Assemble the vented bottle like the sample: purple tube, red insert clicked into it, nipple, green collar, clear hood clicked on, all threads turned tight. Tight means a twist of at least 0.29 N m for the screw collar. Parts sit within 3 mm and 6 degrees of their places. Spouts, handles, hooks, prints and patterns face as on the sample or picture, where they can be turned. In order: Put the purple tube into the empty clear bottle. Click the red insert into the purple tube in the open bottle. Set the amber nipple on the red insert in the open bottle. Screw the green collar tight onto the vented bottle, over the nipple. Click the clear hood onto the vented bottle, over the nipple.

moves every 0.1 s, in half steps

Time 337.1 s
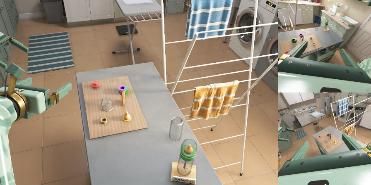C540 R439604383524531592597495476110e442628274 L380632458587539469465504406110e302675462

hold
B501501500
B504504500
R500500500 L500500500 B509507500
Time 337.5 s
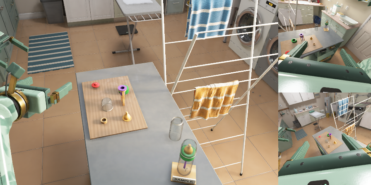C540 R440604384524530592597495476110e442628275 L380632459587539469465504406110e303675463

B514510500
B517514500
B521517500
B524519499
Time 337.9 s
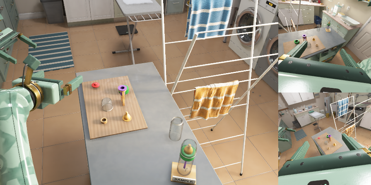C540 R446604393524531592597495476110e448628283 L387632468587539469465504406110e308675471

B526521499
B528523500
B530524500
B531525500
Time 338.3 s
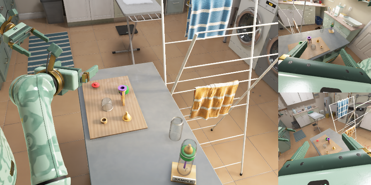C540 R456604406524531592597495476110e457628296 L396632481587539469465504406110e317675484

B531525500
B529523499
B528522499
B526521500
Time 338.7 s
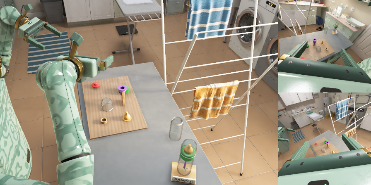C540 R465604419524531592597495476110e466628309 L406632495587539469465504407110e327675498

R498498499 B524519500
B521517500
B517514500
B513510500
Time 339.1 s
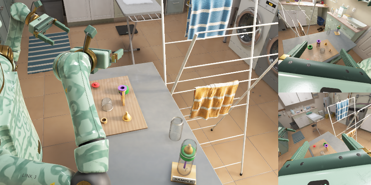C540 R472605429524531592597495476110e473628320 L413632505587539469465504407110e334675508

B509507500
hold
hold
hold
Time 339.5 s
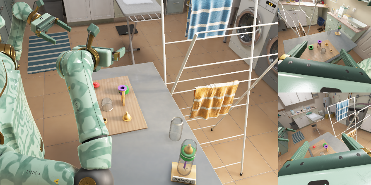C540 R473604430524531592597495476110e475628322 L414632506587539469465504407110e336675510

hold
hold
hold
hold
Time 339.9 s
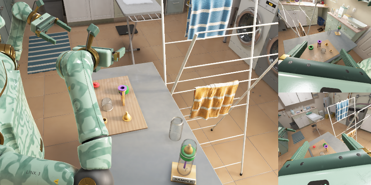C540 R473604430524531592597495476110e475628322 L414632506587539469465504407110e336675510

hold
L501498498
L504496495499504498500
L508492488500510494500
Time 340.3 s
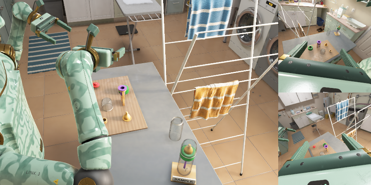C540 R473604430525531592597495476110e475628322 L414631505587538467463504407110e336675510

L514486479499514489500e505500504
L521478470496518484500e507500504
L523472463493524479500e513502504
L524464457490528476500e519502507
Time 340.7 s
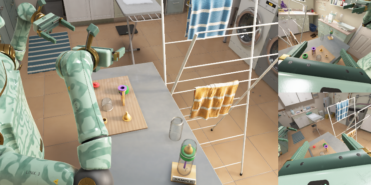C540 R473604430525531592597495476110e475628322 L419626498584525452449507414110e339675512

L525454455485530473500e521502508
L524444451479532469500e523502508
L522438452472532465500e525502507
L520430458464530465500e527504507
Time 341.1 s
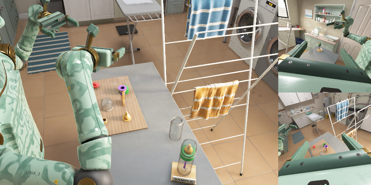C540 R473604430525531592597495476110e475628322 L425614487572496431431507428110e344675514

L521424470457528469500e531502509
L525420484450524472500e533500509
L533422501442518478500e533500507
L545430519435514488500e533500507
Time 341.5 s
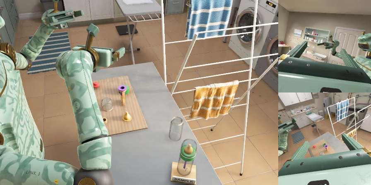C540 R473604430525531592597495476110e475628322 L432597485556455430420495440110e351674516

L561446535430508499500e533498507
L582468548430502512500e531498507
L604498553431496525500e531494507
L619532551436492538500e529494506
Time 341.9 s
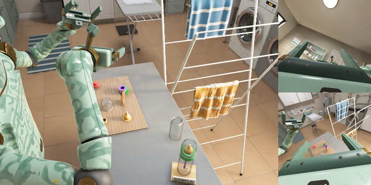C540 R473604430525531592597495476110e475628322 L452593496563433460423456453110e358673518

L631570544442492552500e529492508
L635606531452488561500
L623628511476480564500e528486510
L602632493512474563500e530482510
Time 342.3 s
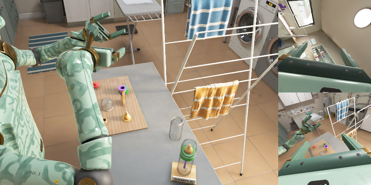C540 R473604430525531592597495476110e475628322 L480617501590460485457418462110e365671520

L581634479539474561500e530478510
L560634471554482559500e530476512
L539636471563490559500e528474512
L518634472565500559500e525474513
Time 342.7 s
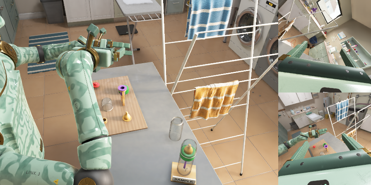C540 R473604430525531592597495476110e475628322 L492646495599508490499432426110e372667522

L501624475562508554500e524474511
L487614478558514551500e520476510
L478600483554518546500e519478507
L472588490548520542500e515482506
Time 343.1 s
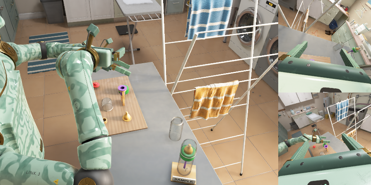C540 R473604430525531592597495476110e475628322 L489671491587548493508472404110e376663524

L469574493542520536500e513484506
L470558496535520530500e511486505
L473544499528518526500e510490503
L479530500519514520500
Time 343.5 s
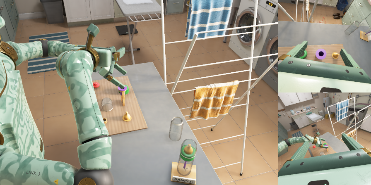C540 R473604430525531592597495476110e475628322 L482683491573568496497497400110e379660525

L485520500511508511500
L492510500507504506500
hold
hold
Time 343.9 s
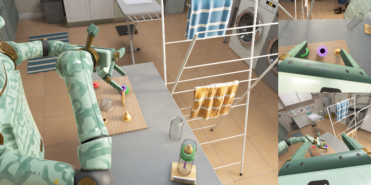C540 R473604430524531592597495476110e475628322 L481685491570571497494501400110e379659525

R519508507502496501474
R539520515505492504500
R564540516509490507500
R582556512513490506500
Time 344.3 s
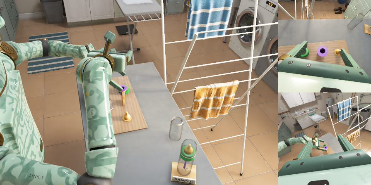C540 R484611433518527595598499482084e475635322 L481685491570571497494501400110e379659525

R586570503515496504500
R586580497515502504500
R579584493512506501500
R574592489510510501500
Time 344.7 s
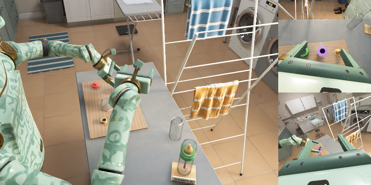C540 R502629433519517597598503480084e471652320 L481685491570571497494501400110e379659525

R572598489508512502500
R567602489506514502500
R560602492504516499500
R558606493502516501500
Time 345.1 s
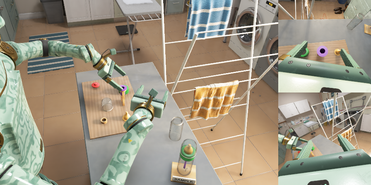C540 R517652431529513595595505470084e465665320 L481685491570571497494501400110e379659525

R556608493498516499500
R554612494496518499500
R547612494496518501500
R543616495494518500500
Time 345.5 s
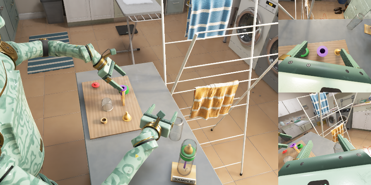C540 R528677429541516590591504458084e460674324 L481685491570571497494501400110e379659525

R541616493492518500500
R537616494492518500500
R527598493492514500500
R521578493492512500500
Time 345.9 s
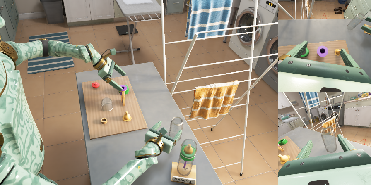C540 R535701428551521584585501448084e456681331 L481685491570571497494501400110e379659525

R514554495494508500500
R507530498496504501500
R502512499
hold
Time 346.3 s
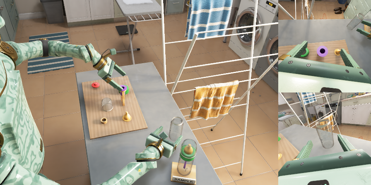C540 R537707427553523581584500446084e455683335 L481685491570571497494501400110e379659525

hold
hold
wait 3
R498496499
hold
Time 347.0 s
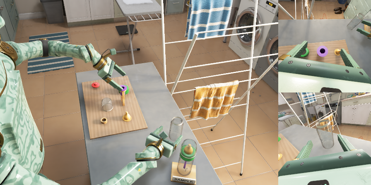C540 R537707427553523582584500446084e455682335 L481685491570571497494501400110e379659525

hold
hold
R512510510500502500500 L499522502500500500460
R523522521 L501544502498498499460
R530522535 L501542502498500499474
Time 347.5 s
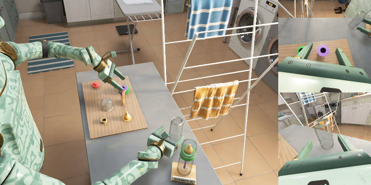C540 R539709430554523581583500445084e455683341 L481690491571571497495500400070e378661524

R534518543 L500530500
R527512537 L499514498500500500500
R516508525
R507504512
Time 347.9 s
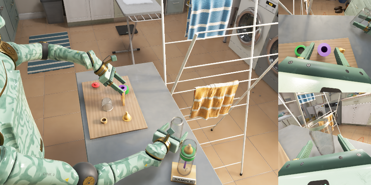C540 R545712437554523581584500445084e456677358 L481694491570571496495500400066e378663524

L500498500
hold
L500498500500500500474
R500498500
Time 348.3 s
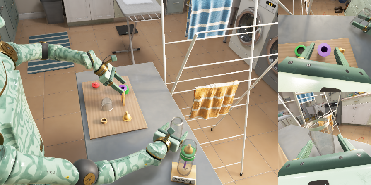C540 R546712438554523581583500445084e457677359 L482694491570571496495500400052e378662524

hold
hold
R500498500501500498463
L498500499500500500497
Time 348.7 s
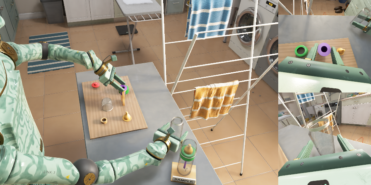C540 R546712438554523581583499445066e457676359 L482694491570571496495500400043e378662524

hold
hold
hold
hold
R492476498499496502500 L500470500
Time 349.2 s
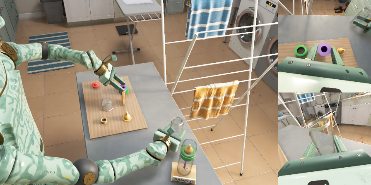C540 R546712438554523581584499445056e457676359 L481694491570571496495500400043e378662524

R478458498498488501500 L500440500
R448468492498480501500 L499416498
R418484488498474501500 L499406496500502500500
R396494486498466501500 L497410489500508500500
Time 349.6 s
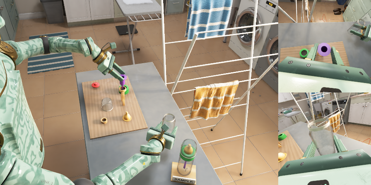C540 R532706436540526588591499459056e457680343 L481675491570571495493500400043e381656526

R390498486498458501500 L493424473500512500500
R388498486498452501500 L488446445500518500500
R386498485498448501500 L483466419500522500500
R386498483499444502500 L479474403500524500500
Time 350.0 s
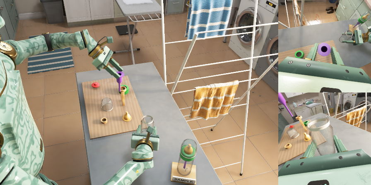C540 R507706433506528596600500494056e455682329 L479664476569571485479500402043e386651526

R387496481501442502500 L476478398500528500500
R387494479502444501500 L476478400500530500500
R387494479504446501500 L474478399500532500500
R389496480506452502500 L474478397498534499500e554506471
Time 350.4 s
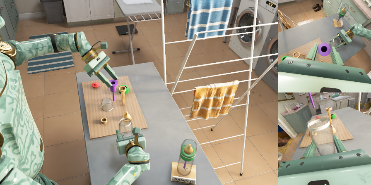C540 R482706429467526591594501534056e455681324 L473659454564571470457500410043e396651522

R392496478506456502500 L475478396498532499500
R404504480504464501500 L476478400500528500500
R420514482504472501500 L475478402500526500500
R451528489504480501500 L477484411500522500500
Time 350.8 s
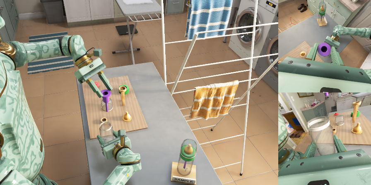C540 R463708425446524581583500555056e453682321 L469655431556571457439500421043e410650514

R476536496504486501500 L479494419500518500500
R492526500 L486512446498512499500
R498508499500498500500 L493528473498508499500
L496522491
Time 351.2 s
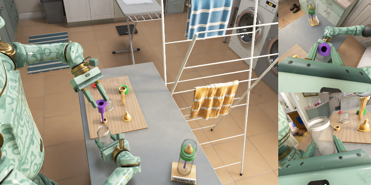C540 R461712424442522579580500559056e453683324 L466658421552571452432500426043e417652508

L499506498
hold
hold
hold
L498522501e490524497
